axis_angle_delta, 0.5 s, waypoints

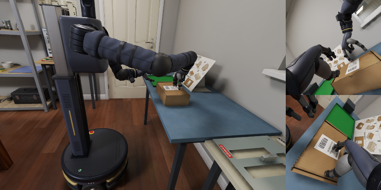R 595 -51 854, -1 -14 -99, 7 99 -14, 78, tips 15 1 124, 23 93 125, 7 93 126, -10 41 66, -21 39 60. L 449 4 899, 81 18 -56, -55 -7 -83, 41, tips 15 -19 124, 24 -75 126, 6 -75 125, -10 -40 66, -22 -39 59. Base. Camera 231 -846 1182, 14 89 -44, 99 -13 6

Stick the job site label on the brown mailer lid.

right position: 1.3 -0.2 -1.9; rotation: -0.44 -0.90 0.08 0.2; gripper: 7.8; thumb: 0.0 0.1 0.0; index: 0.0 0.0 0.0; middle: 0.0 0.0 -0.1; little: 0.0 0.0 0.0
left position: 0.0 0.0 0.0; gripper: 4.1; thumb: 0.0 0.0 0.0; index: 0.0 0.0 0.0; middle: 0.0 0.0 0.0; ring: 0.0 0.0 0.0; little: 0.0 0.0 0.1
base: 0.0 0.0 0.0
